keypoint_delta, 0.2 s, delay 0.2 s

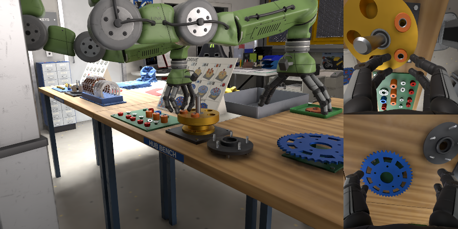R 333 181 757, 0 100 -1, -72 1 69, 126, tips 18 -85 140, 18 85 140, -18 85 140, -18 -85 140. L 24 236 1021, 0 100 0, -78 0 -63, 40, tips 18 27 147, 18 -29 146, -18 -27 147, -18 27 147. Base. Camera 1183, -1 25 97, 100 3 0

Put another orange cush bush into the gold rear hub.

R500500500t500500500i500500500m500500500r500500500 L464488553507500499493500501t500500500i500502500m500500500r500500500 B500500500
